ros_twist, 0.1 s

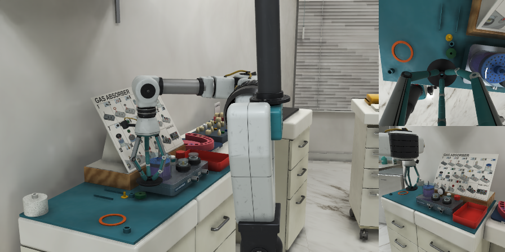R 391 -398 108, -1 0 -100, -63 -78 1, 18, tips 0 -15 199, 13 8 199, -14 8 199. Base. Camera -52 1100 665, 19 -95 -24, -98 -20 -1

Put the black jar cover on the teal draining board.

twist: {linear: {x: -0.003, y: 0.025, z: -0.140}, angular: {x: -0.01, y: 0.01, z: -0.29}}
gripper: {position: 0.002}
thumb: {thumb_x: 0.000, thumb_y: 0.020, thumb_z: -0.010}
index: {index_x: -0.031, index_y: -0.019, index_z: -0.010}
middle: {middle_x: 0.020, middle_y: -0.010, middle_z: -0.010}
cmd_vel: {linear: {x: 0.000, y: 0.000}, angular: {z: 0.00}}
